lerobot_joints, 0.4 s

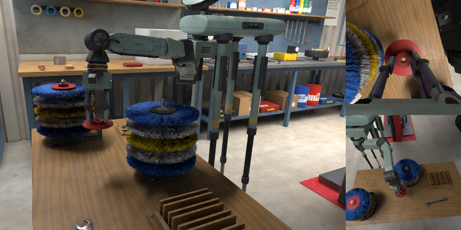R joints -71 113 98 57 75 91 -60, 721 460 211, 5 16 -99, 96 -27 0, 39. Torso joints 611. Base. Camera 773 1347 502, -32 -90 -31, -95 32 4
{"j1.pos": -70.6, "j2.pos": 112.9, "j3.pos": 98.3, "j4.pos": 57.5, "j5.pos": 74.9, "j6.pos": 90.6, "j7.pos": -59.9, "grip.pos": 32, "t1.pos": 610.6, "forward.pos": 0.0, "left.pos": 0.0, "turn_left.pos": 0.0}

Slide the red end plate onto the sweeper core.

{"j1.pos": -75.5, "j2.pos": 117.2, "j3.pos": 88.5, "j4.pos": 54.7, "j5.pos": 74.3, "j6.pos": 98.6, "j7.pos": -38.6, "grip.pos": 24, "t1.pos": 611.1, "forward.pos": -0.2, "left.pos": 0.2, "turn_left.pos": 0.0}
